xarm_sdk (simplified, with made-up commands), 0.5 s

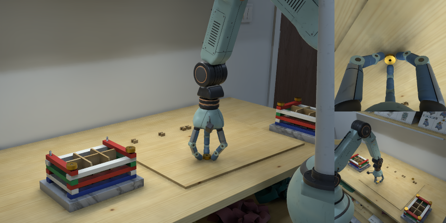R 421 -16 23, 0 0 -100, 97 26 0, 31, tips 0 -23 146, 20 12 145, -20 12 146. Base. Camera -402 884 514, 71 -64 -28, -66 -75 1
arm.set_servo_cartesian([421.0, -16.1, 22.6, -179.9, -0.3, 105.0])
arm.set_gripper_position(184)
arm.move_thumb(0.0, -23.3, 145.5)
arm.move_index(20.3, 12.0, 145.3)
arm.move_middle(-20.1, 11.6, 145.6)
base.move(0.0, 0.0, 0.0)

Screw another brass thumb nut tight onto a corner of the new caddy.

arm.set_servo_cartesian([421.2, -12.2, 40.0, -179.9, -0.3, 106.2])
arm.set_gripper_position(45)
arm.move_thumb(0.0, -17.8, 144.5)
arm.move_index(14.3, 7.8, 143.8)
arm.move_middle(-13.9, 8.4, 143.9)
base.move(0.0, 0.1, 0.0)
